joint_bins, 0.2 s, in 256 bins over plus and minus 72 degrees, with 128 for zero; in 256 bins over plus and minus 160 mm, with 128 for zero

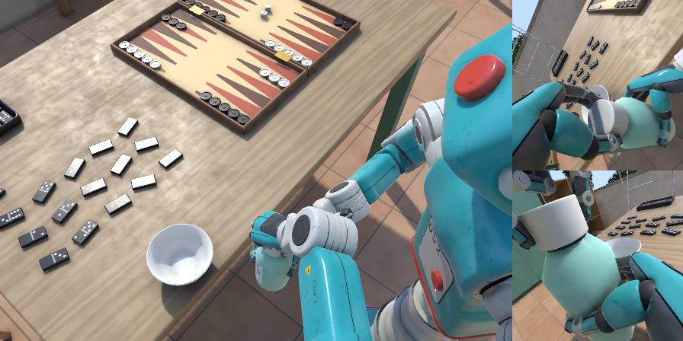R joints -8 34 -26 137 -14 -36 115, 315 -53 102, 48 82 -31, 87 -50 0, 52, tips 7 -3 82, 14 60 84, 2 58 84, -8 59 81, -20 58 72. L joints 108 23 -96 118 70 -59 53, 311 -55 173, 0 0 -100, -64 77 0, 29, tips 8 -10 82, 16 -49 83, 4 -48 83, -7 -26 40, -14 -26 35. Torso joints 280. Camera 366 231 772, -6 -57 -82, -100 10 0

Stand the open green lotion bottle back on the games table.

128 128 128 128 128 127 128 146 128 128 128 128 128 128 128 128 128 128 128 128 128 128 128 133 116 126 129 122 103 176 56 129 127 128 128 128 128 128 128 128 128 128 127 128 128 127 127
